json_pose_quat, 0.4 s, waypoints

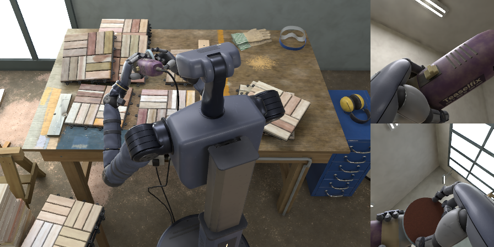R 576 33 370, -27 90 33, 88 9 46, 50, tips 16 4 125, 16 93 125, 6 45 63, -10 43 56, -22 42 51. L 500 78 426, 7 -99 8, -42 -10 -90, 44, tips 18 -8 126, 19 -70 124, 4 -63 124, -12 -67 122, -27 -76 109. Base. Camera -650 366 1380, 62 -24 -75, -36 -93 1
{"right": {"position": [0.576, 0.033, 0.370], "rotation": [0.508, -0.216, -0.536, -0.639], "gripper": 0.050, "thumb": [0.016, 0.004, 0.125], "index": [0.016, 0.093, 0.125], "middle": [0.006, 0.045, 0.063], "ring": [-0.010, 0.043, 0.056], "little": [-0.022, 0.042, 0.051]}, "left": {"position": [0.500, 0.078, 0.426], "rotation": [0.134, 0.169, -0.656, 0.723], "gripper": 0.044, "thumb": [0.018, -0.008, 0.126], "index": [0.019, -0.070, 0.124], "middle": [0.004, -0.063, 0.124], "ring": [-0.012, -0.067, 0.122], "little": [-0.027, -0.076, 0.109]}, "base": [0.000, 0.000, 0.000]}

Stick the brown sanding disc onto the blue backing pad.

{"right": {"position": [0.572, 0.034, 0.374], "rotation": [0.442, -0.289, -0.595, -0.606], "gripper": 0.035, "thumb": [0.017, 0.010, 0.125], "index": [0.015, 0.085, 0.126]}, "left": {"position": [0.497, 0.076, 0.429], "rotation": [0.142, 0.168, -0.658, 0.720], "gripper": 0.029, "thumb": [0.021, -0.035, 0.125], "index": [0.019, -0.060, 0.122], "middle": [0.004, -0.057, 0.122], "ring": [-0.012, -0.063, 0.120], "little": [-0.027, -0.072, 0.109]}}
